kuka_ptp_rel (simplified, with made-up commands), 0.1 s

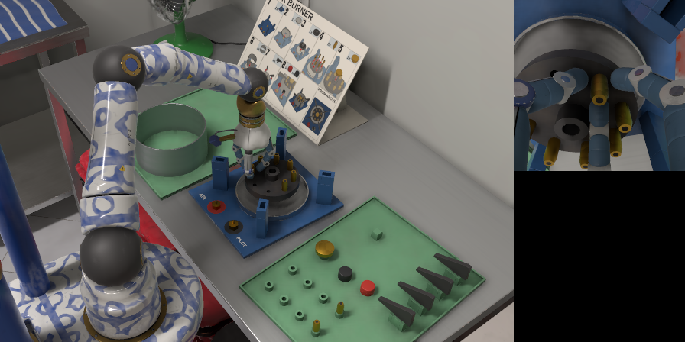R joints -61 50 -53 95 46 59 -52, 507 216 97, 0 0 -100, 71 71 0, 24, tips 0 -20 147, 17 10 146, -17 10 147. Torso joints 583. Base. Camera -149 -734 1175, 42 59 -69, 82 -58 0

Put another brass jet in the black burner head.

PTP_REL {A1 -0.35, A2 -0.16, A3 -0.64, A4 -0.10, A5 -0.01, A6 0.58, A7 0.01}
GRIP(24.5)
